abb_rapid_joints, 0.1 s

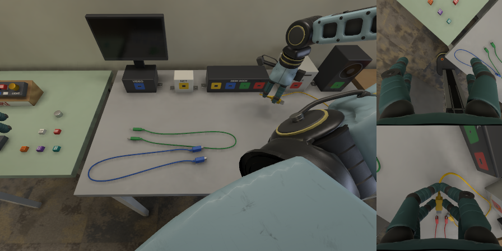R joints 33 129 -64 114 114 -59 59, 249 -553 89, -1 1 -100, 29 -96 -1, 0, tips 19 -3 131, 19 6 132, -19 11 131, -19 -12 131. L joints 120 39 -102 90 -67 97 -40, 489 173 263, 0 0 -100, 0 -100 0, 112, tips 19 66 131, 19 -66 131, -19 -66 131, -19 66 131. Torso joints 687. Base. Head -40 55. Camera 108 -48 526, 44 -37 -82, -64 -77 0
T_ROB_R: MoveAbsJ [33.4,128.8,-63.7,113.6,114.0,-59.0,59.4], vmax, fine, tool0;
T_ROB_R: g_MoveTo 0.0;
T_ROB_R: Set_thumb [18.7,-3.0,130.8];
T_ROB_R: Set_index [18.6,5.6,132.0];
T_ROB_R: Set_middle [-18.6,11.3,130.9];
T_ROB_R: Set_ring [-18.6,-12.3,130.8];
T_ROB_L: MoveAbsJ [119.9,38.8,-102.3,89.6,-67.0,97.1,-40.3], vmax, fine, tool0;
T_ROB_L: g_MoveTo 111.7;
T_ROB_L: Set_thumb [18.6,66.1,131.0];
T_ROB_L: Set_index [18.6,-66.1,131.0];
T_ROB_L: Set_middle [-18.6,-66.1,131.0];
T_ROB_L: Set_ring [-18.6,66.1,131.0];
Set_torso [687.3];
Set_base [0.0,0.0,0.0];
Set_head [-40.0,55.1];

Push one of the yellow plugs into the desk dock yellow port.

T_ROB_R: MoveAbsJ [34.4,125.5,-60.1,116.5,109.8,-61.6,43.9], vmax, fine, tool0;
T_ROB_R: g_MoveTo 0.3;
T_ROB_R: Set_thumb [18.6,33.4,98.2];
T_ROB_R: Set_index [18.6,-43.0,76.2];
T_ROB_R: Set_middle [-18.6,-37.0,81.1];
T_ROB_R: Set_ring [-18.6,36.8,82.0];
Set_base [-0.1,-0.1,0.0];
